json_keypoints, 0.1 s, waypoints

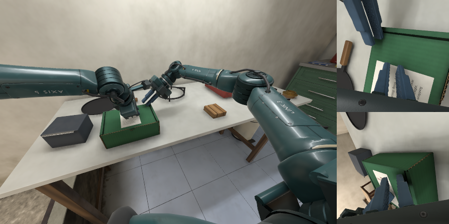R 588 -82 98, -7 77 -64, -4 -64 -77, 16. L 530 -29 97, 52 -24 -82, -85 -2 -53, 13. Base. Head -19 36. Camera 112 -29 373, 77 -27 -58, -33 -94 0
{"right": {"points": [595.9, -174.3, 174.6, 588.8, -70.6, 112.0, 587.5, -93.2, 84.7]}, "left": {"points": [467.7, -0.5, 195.1, 516.2, -29.3, 87.9, 544.1, -28.7, 105.4]}, "base": [0.0, 0.0, 0.000], "head": [-0.336, 0.621]}

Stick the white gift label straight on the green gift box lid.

{"right": {"points": [595.7, -172.6, 171.8, 588.3, -69.0, 109.1, 586.8, -92.3, 81.3]}, "left": {"points": [452.9, 19.2, 193.2, 500.6, -10.1, 85.7, 529.5, -9.5, 103.7]}, "base": [0.1, -0.2, 0.000], "head": [-0.325, 0.621]}
